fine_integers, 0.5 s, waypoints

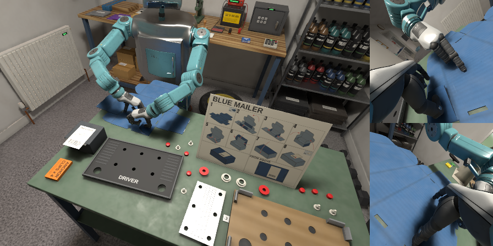R 574 8 832, -6 1 -100, -6 100 1, 73, tips 15 -14 122, 15 104 124, 6 44 74. L 658 67 834, 2 -14 -99, -13 98 -14, 30, tips 16 -16 107, 16 -78 107, 6 -44 74. Base. Camera 1263 419 1540, -70 -14 -70, -26 96 6
57382,770,83224,932,-30812,-164,7303,1526,-1415,12233,1501,10401,12381,614,4374,7441,65843,6652,83422,-2033,31172,-2248,2985,1618,-1577,10692,1598,-7772,10719,617,-4352,7392,0,0,0

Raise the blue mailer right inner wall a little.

57405,425,81644,921,-30738,66,5819,1349,500,12643,1553,9047,12671,613,4373,7429,61928,15049,87301,-2063,31190,-2254,2959,1620,-1527,10639,1597,-7784,10724,619,-4365,7426,14,-21,-1
